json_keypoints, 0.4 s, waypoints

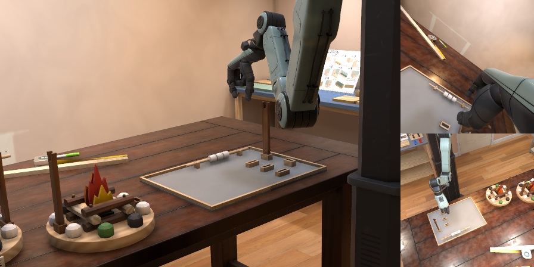R 582 -287 1173, 2 0 -100, 99 -14 2, 27, tips 20 24 148, 20 88 150, 8 52 90, -14 48 80. Base. Camera -618 1059 1504, 70 -67 -25, -70 -71 -5
{"arm": {"points": [580.0, -287.7, 1293.3, 558.7, -284.1, 1172.9, 605.1, -290.9, 1173.6], "thumb": [19.8, 24.2, 148.5], "index": [19.7, 88.1, 149.8], "middle": [7.9, 52.4, 89.6], "ring": [-13.7, 48.2, 79.6]}, "base": [0.0, 0.0, 0.000]}

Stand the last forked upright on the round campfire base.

{"arm": {"points": [582.6, -416.2, 1275.8, 561.4, -412.7, 1155.5, 607.4, -420.1, 1156.2], "thumb": [19.8, 23.5, 148.5], "index": [19.4, 88.5, 150.2], "middle": [7.7, 53.0, 89.5], "ring": [-13.7, 48.2, 79.7]}}
